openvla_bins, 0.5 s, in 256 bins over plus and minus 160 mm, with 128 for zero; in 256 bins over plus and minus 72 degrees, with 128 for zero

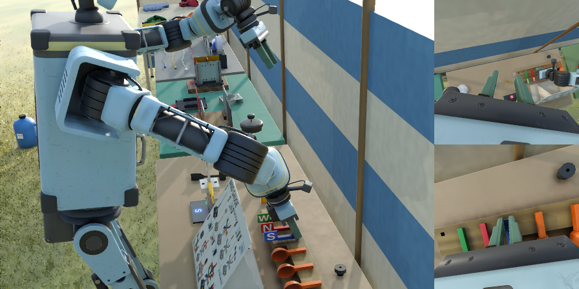R 224 249 1566, 43 81 40, 12 39 -91, 11. L 165 -251 1690, 53 83 19, -32 40 -86, 36. Base. Camera 1644, -7 -91 -41

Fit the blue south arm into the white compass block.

115 64 102 128 128 128 1 128 128 128 128 128 128 83 128 128 128
